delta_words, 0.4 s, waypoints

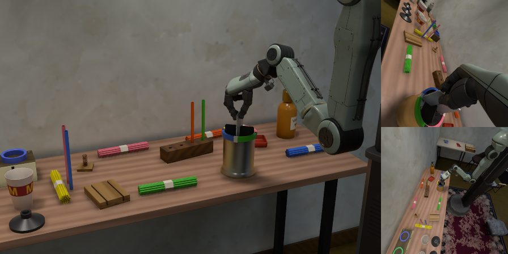R 166 584 1647, 3 97 26, -95 -5 31, 0, tips 19 49 149, 32 65 151, 8 66 150, -13 45 71. Camera 814, 0 36 93, 100 0 0

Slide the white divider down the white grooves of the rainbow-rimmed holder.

R right 1 down 36 cw 1t501515494i498494498m500495497r500500500
